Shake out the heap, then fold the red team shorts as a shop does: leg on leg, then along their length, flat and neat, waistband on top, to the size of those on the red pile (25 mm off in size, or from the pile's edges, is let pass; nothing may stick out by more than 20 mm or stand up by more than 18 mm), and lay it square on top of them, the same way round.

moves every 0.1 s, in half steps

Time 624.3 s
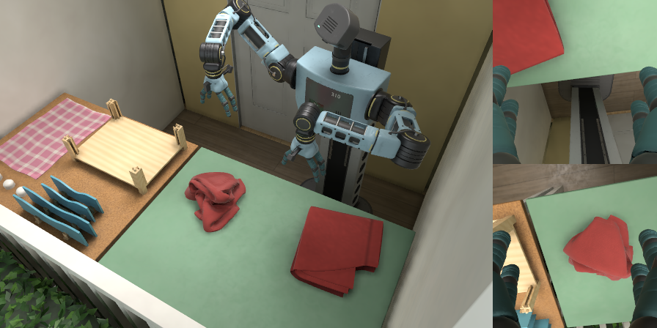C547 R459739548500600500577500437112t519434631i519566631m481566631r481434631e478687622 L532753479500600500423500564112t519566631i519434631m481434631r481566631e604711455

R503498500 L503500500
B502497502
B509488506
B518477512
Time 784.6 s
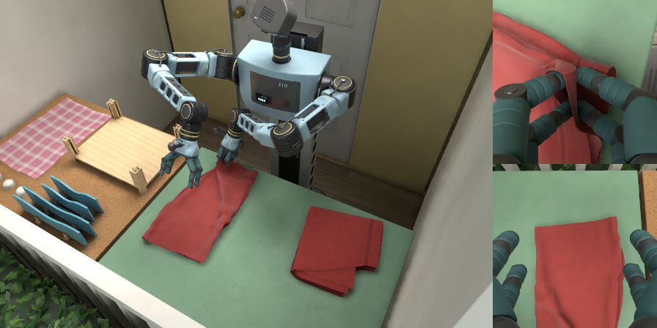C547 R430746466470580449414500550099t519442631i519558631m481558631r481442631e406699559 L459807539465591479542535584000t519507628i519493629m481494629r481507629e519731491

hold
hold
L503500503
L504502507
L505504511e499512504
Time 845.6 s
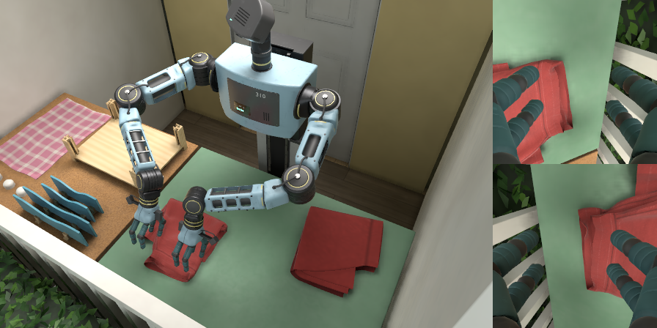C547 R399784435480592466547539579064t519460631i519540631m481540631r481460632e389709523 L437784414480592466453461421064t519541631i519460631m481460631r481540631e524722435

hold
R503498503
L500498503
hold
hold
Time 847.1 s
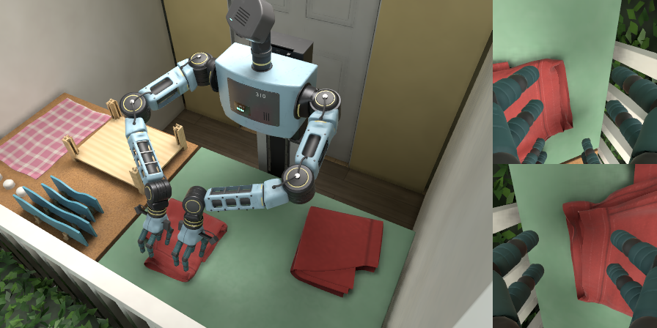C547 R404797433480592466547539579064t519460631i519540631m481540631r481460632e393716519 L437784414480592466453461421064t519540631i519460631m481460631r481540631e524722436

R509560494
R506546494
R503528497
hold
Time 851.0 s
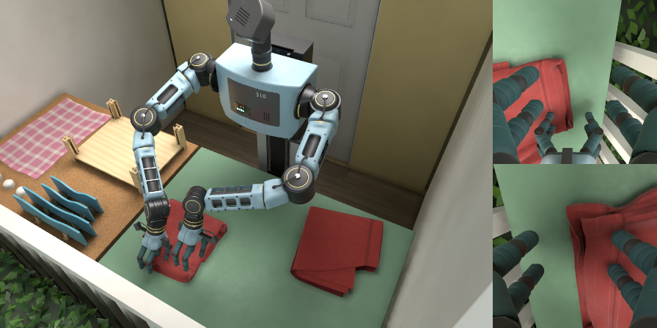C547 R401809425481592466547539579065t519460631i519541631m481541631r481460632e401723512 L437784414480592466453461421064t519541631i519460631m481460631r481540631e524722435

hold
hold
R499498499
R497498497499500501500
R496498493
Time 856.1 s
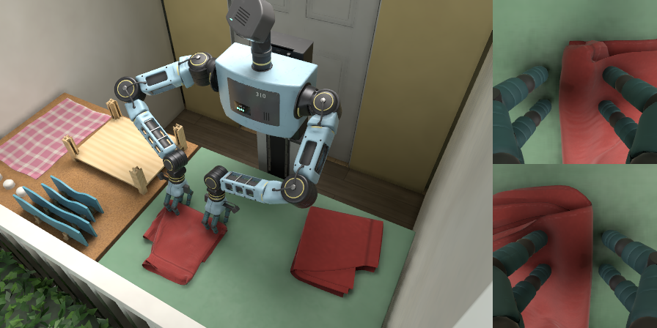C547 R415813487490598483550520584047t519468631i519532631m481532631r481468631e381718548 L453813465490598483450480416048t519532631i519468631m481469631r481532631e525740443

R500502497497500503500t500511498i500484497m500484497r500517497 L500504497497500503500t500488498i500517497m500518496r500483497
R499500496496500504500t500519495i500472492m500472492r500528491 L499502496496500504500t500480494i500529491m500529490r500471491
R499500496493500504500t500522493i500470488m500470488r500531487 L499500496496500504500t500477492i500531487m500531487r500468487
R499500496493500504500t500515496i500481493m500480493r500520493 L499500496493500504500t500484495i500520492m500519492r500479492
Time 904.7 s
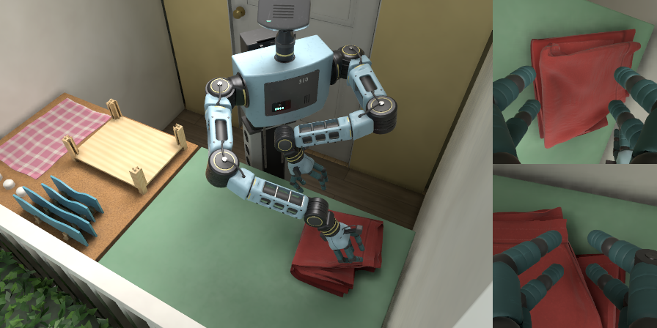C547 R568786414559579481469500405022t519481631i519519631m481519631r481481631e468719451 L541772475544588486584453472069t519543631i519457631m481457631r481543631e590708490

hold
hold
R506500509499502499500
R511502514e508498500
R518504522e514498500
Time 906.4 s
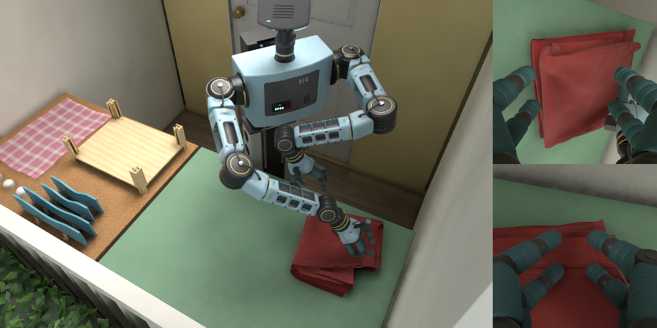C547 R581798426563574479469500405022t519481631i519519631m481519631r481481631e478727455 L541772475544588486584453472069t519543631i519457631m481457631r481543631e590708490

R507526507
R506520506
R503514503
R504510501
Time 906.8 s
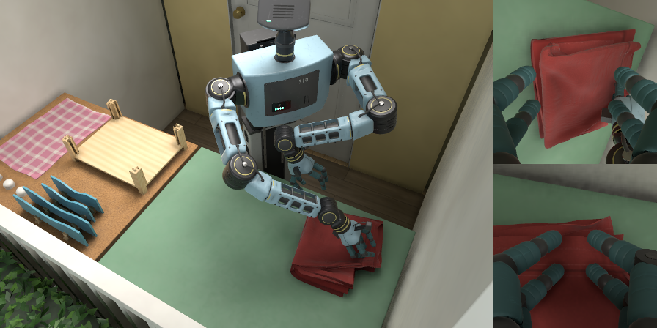C547 R583802427563574479469500405022t519481631i519519631m481519631r481481631e480729456 L541772475544588486584453472069t519543631i519457631m481457631r481543631e590708490

R507506502
R510504502
R513502502
R513502502m500501500
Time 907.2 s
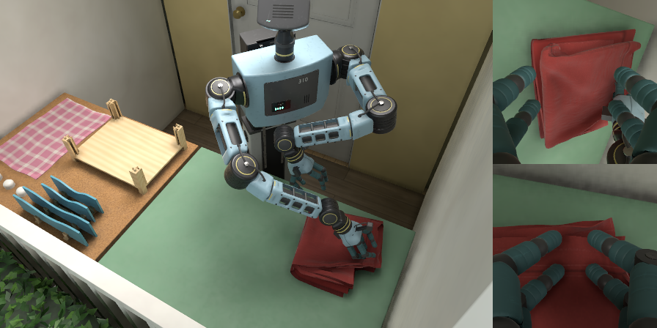C547 R584803426563574479469500405022t519481631i519519631m481519631r481482631e482730457 L540772475545588486584453472069t519543631i519457631m481457631r481543631e590708490

R514502500
R513502502
R513502502r500499501
Rm500501501
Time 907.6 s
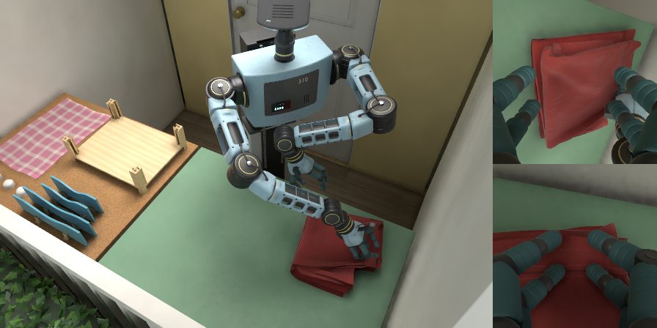C547 R585803426563574479469500405022t519481631i519519631m481519631r481482631e484730457 L540772475545588486584453472069t519543631i519457631m481457631r481543631e590708490

Rr500498501
hold
Rr500497501
hold
hold
R503502503r500497501
hold
hold
Rr500496501
hold
hold
hold
Rr500496502
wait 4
Rr500496501
hold
R506502503
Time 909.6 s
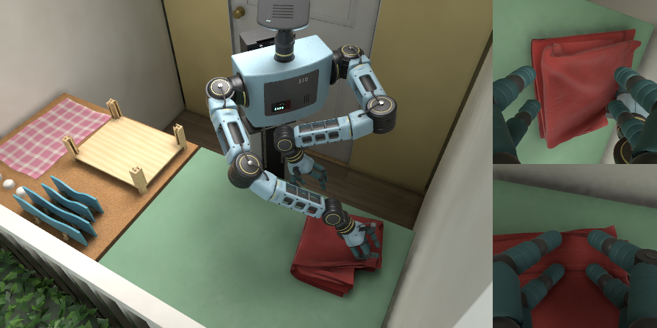C547 R586803426563574479469500405022t519481631i519519631m481519631r481481631e484730457 L540772475545588486584453472069t519543631i519457631m481457631r481543631e590708490

R508502503
R511502503
R511502503
hold
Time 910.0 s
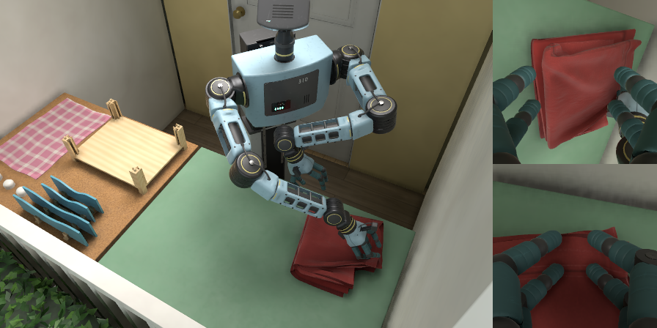C547 R587803426563574479469500405022t519481631i519519631m481519631r481481631e485730458 L540772475545588486584453472069t519543631i519457631m481457631r481543631e590708490

R506500503
R504494504r500497500
R503484503
R501470501m500501500
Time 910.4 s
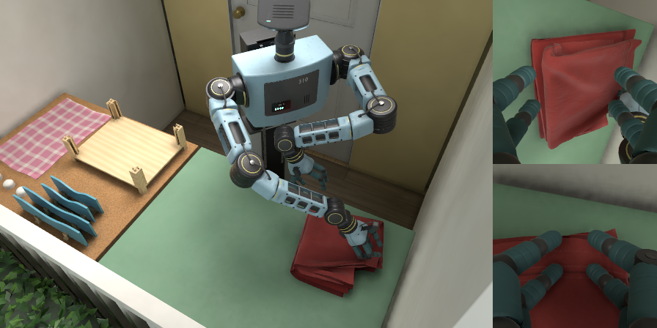C547 R588802426563574479469500405022t519481631i519519631m481519631r481479631e486729458 L541772475544588486584453472069t519543631i519457631m481457631r481543631e590708490

R496458499t500492500i500508500m500510500r500489500
R489456494t500481500i500519500m500520500r500481500
R480460488m500517500r500485500
R471460481
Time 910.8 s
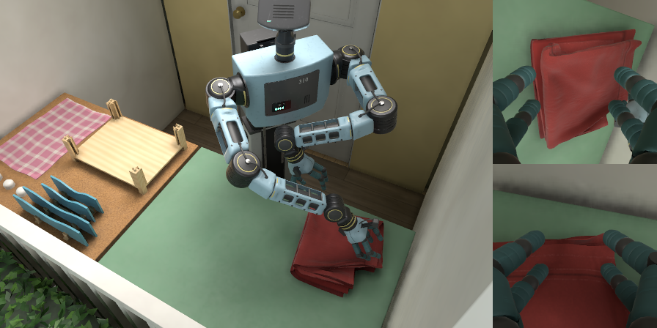C547 R586795425563574479469500405055t519464631i519535631m481536632r481463632e483726456 L541772475544588486584453472069t519543631i519457631m481457631r481543631e590708490

R465458475
R461454471
R461454471
R465460475
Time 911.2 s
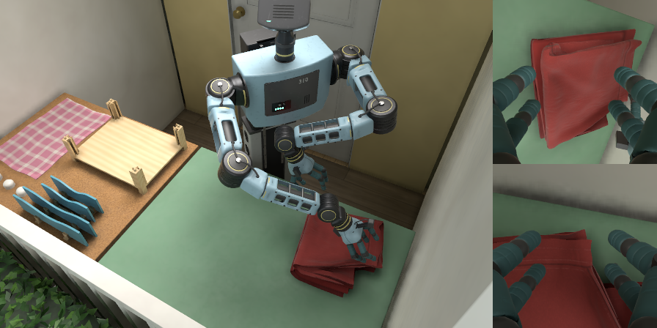C547 R580789420563574479468500405060t519462631i519538631m481538631r481462631e477722453 L541772475544588486584453472069t519543631i519457631m481457631r481543631e590708490

R472468483
R482480490
hold
hold
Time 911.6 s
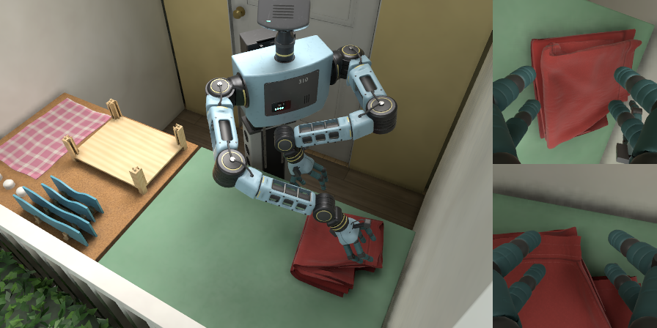C547 R577786418564574479469500405060t519462631i519538631m481538631r481462631e473720452 L541772475544588486584453472069t519543631i519457631m481457631r481543631e590708490

hold
R494496503504506499500t500497500i500503500m500502500r500498500
R486492503509512497500t500486500i500515500m500514500r500486500
R475488502516520496500t500474500i500526500m500526500r500474500
R465486504521526493500t500477500i500521501
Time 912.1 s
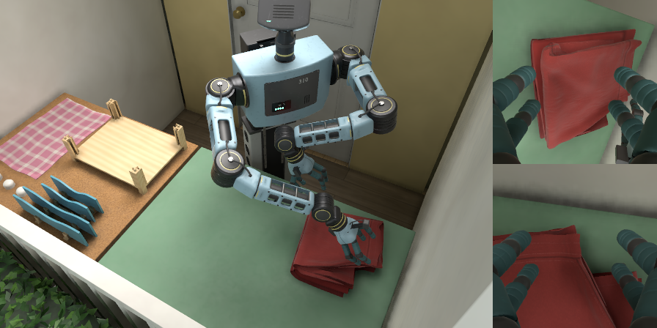C547 R576785418563574478464504407087t519448632i519551632m481550632r481450632e471720452 L541772475544588486584453472069t519543631i519457631m481457631r481543631e590708490

R456484506527532491500i500515499m500516499r500484499
R450484506531536489500i500507499
R448482509533540491500e449492499
R448484509536540491500
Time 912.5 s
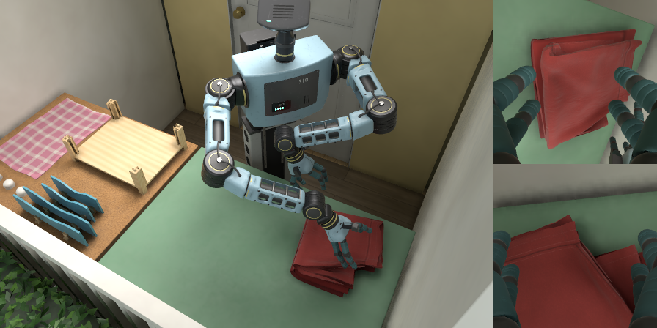C547 R568783418563575478448520417112t519434631i519565631m481566631r481434631e463720451 L541772475544588486584453472069t519543631i519457631m481457631r481543631e590708490

R446484510536540491500
R446486510536540491500
R446488510533540491500
R446490513533540491500
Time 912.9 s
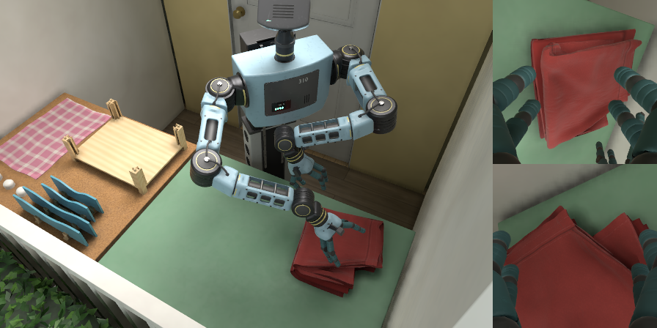C547 R560780420562575479433537435112t519434631i519566631m481566631r481434631e455719452 L541772475544588486584453472069t519543631i519457631m481457631r481543631e590708490

R446492513533540491500
R446494516536540491500
R447494515536540491500
R446498516536540491500
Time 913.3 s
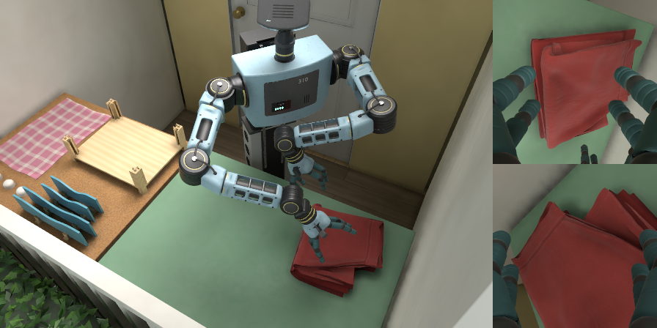C547 R551779421562576479424550459112t519434631i519566631m481566631r481434631e446719454 L540772475544588486584453472069t519543631i519457631m481457631r481543631e590708490

R445498517534540489500
R446500519533540488500
R445502520533540488500
R442502520533540488500
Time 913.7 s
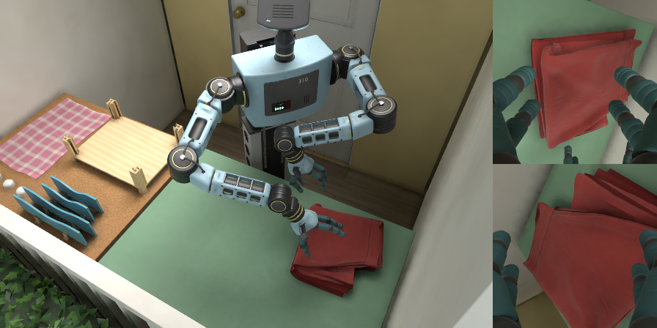C547 R543779424562576480421560487112t519434631i519566631m481566631r481434631e438720458 L540772475544588486584453472069t519543631i519457631m481457631r481543631e590708490

R440504522533540488500
R439504523533540488500
R439506523533540488500
R440506524533540488500
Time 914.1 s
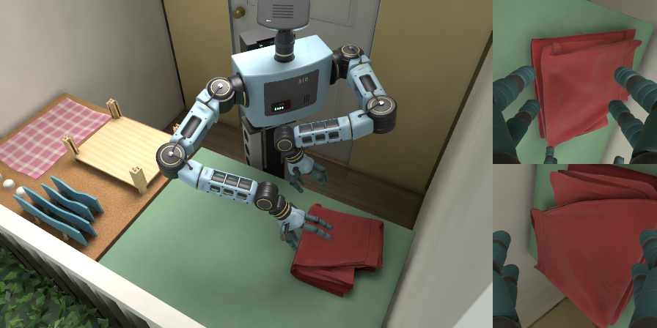C547 R533780427562575479426565515112t519434631i519566631m481566631r481434631e428720463 L540772475544588486584453472069t519543631i519457631m481457631r481543631e590708490

R440508524533540488500
R442508526533540488500
R442510526533540488500
R444512529534538486500
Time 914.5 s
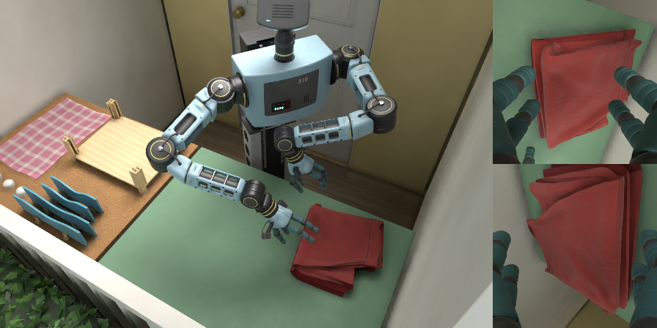C547 R523781430563575479437565542112t519434631i519566631m481566631r481434631e420720469 L540772475544588486584453472069t519543631i519457631m481457631r481543631e591708490

R446512530534538486500
R449512533534540486500
R451512533533540488500
R454514536534540489500
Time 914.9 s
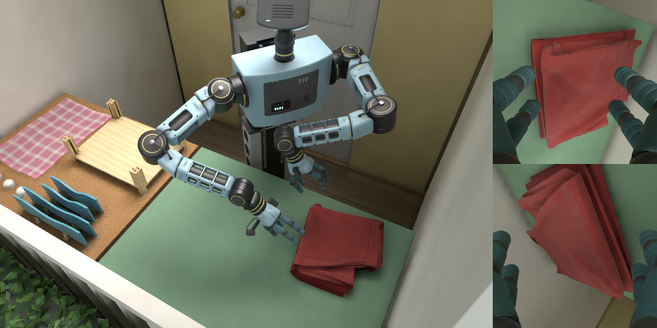C547 R515784435564574479453559565112t519434631i519566631m481566631r481434631e413718475 L540772475545588486584453472069t519543631i519457631m481457631r481543631e591708490

R457516536533538488500
R460520536534538486500
R463524539534538486500
R464530538534538486500
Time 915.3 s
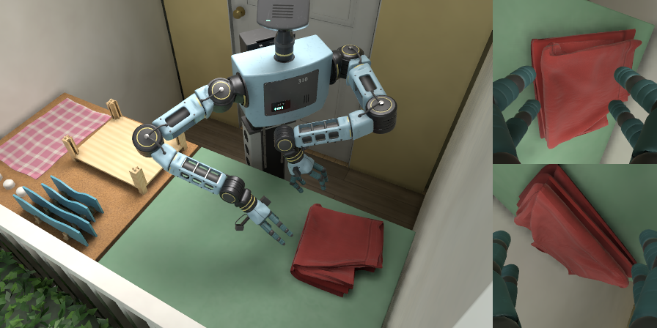C547 R508786440565573479473548583112t519434631i519566631m481566631r481434631e409716481 L540772475545588486584453472069t519543631i519457631m481457631r481543631e591708490

R464534540534538486500
R465538542536538485500
R467542540536538485500
R468546542534538486500
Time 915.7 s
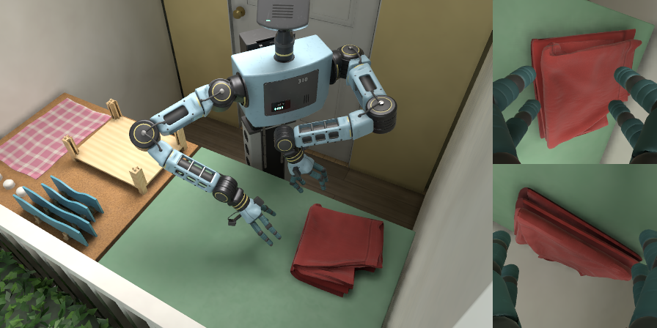C547 R502792446566572479495533594112t519434631i519566631m481566631r481434631e406715485 L540772475545588486584453472069t519543631i519457631m481457631r481543631e591708490

R470550543534538486500
R472552543534538486500
R474552542533538488500
R478550541530534488500
